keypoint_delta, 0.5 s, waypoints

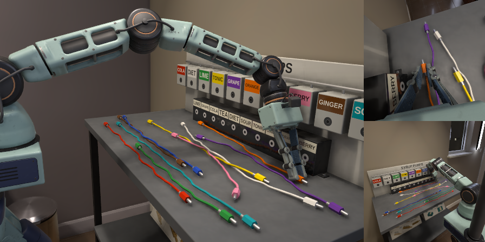R 303 337 746, 23 87 -44, -88 0 -48, 15. Base. Camera 1221, 1 27 96, 100 -2 0

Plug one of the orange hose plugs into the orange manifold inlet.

R449431480528500546571500545 B500500500
